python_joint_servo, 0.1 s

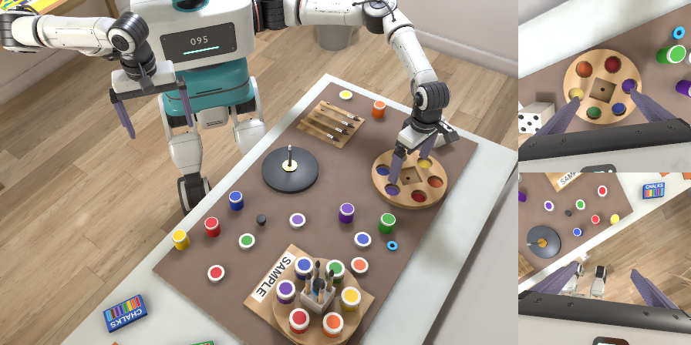R joints 135 30 -105 91 -52 98 -121, 419 -136 1056, 0 0 -100, 0 -100 0, 128. L joints 109 55 -122 61 -72 81 -152, 534 492 825, 0 -1 -100, 44 -90 1, 121. Torso joints 245. Base. Camera 1188 -25 1790, -61 9 -79, 22 97 -6
right.servo_j([2.349, 0.527, -1.838, 1.596, -0.908, 1.708, -2.118])
right.gripper.move(0.128)
left.servo_j([1.902, 0.957, -2.125, 1.068, -1.262, 1.420, -2.653])
left.gripper.move(0.121)
torso.move(0.245)
base.move(0.000, 0.000, 0.000)

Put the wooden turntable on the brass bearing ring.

right.servo_j([2.348, 0.527, -1.838, 1.595, -0.907, 1.709, -2.118])
left.servo_j([1.866, 0.946, -2.122, 1.029, -1.260, 1.396, -2.665])
